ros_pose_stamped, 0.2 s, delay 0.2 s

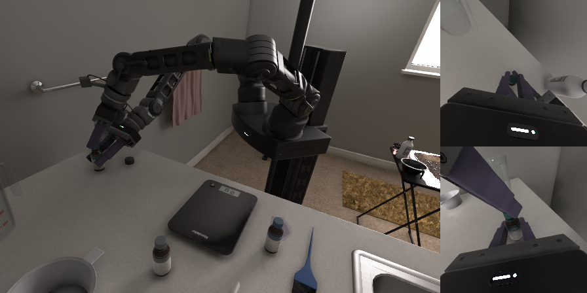R 757 168 39, 72 54 -44, 60 -80 0, 31. L 753 165 98, 48 -9 -88, -18 -98 0, 21. Camera 629 865 456, -33 -81 -48, -94 34 8
right_pose: {position: {x: 0.7570, y: 0.1685, z: 0.0387}, orientation: {x: -0.804, y: -0.270, z: -0.502, w: 0.167}}
right_gripper: {position: 0.0312}
left_pose: {position: {x: 0.7531, y: 0.1646, z: 0.0982}, orientation: {x: 0.964, y: -0.087, z: 0.249, w: 0.023}}
left_gripper: {position: 0.0207}

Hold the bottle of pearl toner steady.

right_pose: {position: {x: 0.7571, y: 0.1686, z: 0.0385}, orientation: {x: -0.805, y: -0.269, z: -0.502, w: 0.168}}
right_gripper: {position: 0.0000}
left_pose: {position: {x: 0.7533, y: 0.1642, z: 0.0959}, orientation: {x: 0.906, y: -0.341, z: 0.233, w: 0.091}}
left_gripper: {position: 0.0001}
